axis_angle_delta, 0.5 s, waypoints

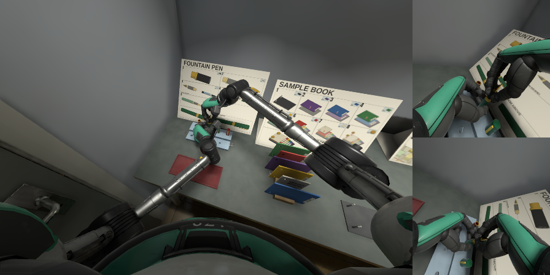R 559 -7 104, 2 -3 -100, 56 83 -1, 2, tips 15 38 124, 25 54 125, 7 54 125, -10 43 56, -22 42 51. L 554 -1 60, 77 -40 -50, -46 -89 0, 9, tips 15 -33 125, 23 -57 126, 6 -58 125, -10 -43 56, -22 -41 51. Base. Head 1 50. Camera 98 1 572, 60 1 -80, 2 -100 0

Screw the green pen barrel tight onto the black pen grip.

right position: -0.1 0.3 0.0; rotation: 0.01 -0.01 -1.00 61.0; gripper: 0.0; thumb: 0.3 1.6 -0.5; index: -0.3 -0.8 -0.4; middle: -0.1 -0.8 -0.4; ring: 0.0 0.0 0.0; little: 0.0 0.0 0.0
left position: 0.1 0.0 0.0; rotation: 0.33 -0.40 0.85 0.1; gripper: 0.0; thumb: 0.3 -1.5 -0.5; index: -0.2 1.0 -0.4; middle: 0.0 0.4 -0.1; ring: 0.0 0.0 0.0; little: 0.1 0.0 0.1
base: 0.0 0.0 0.0
head: -0.1 0.0
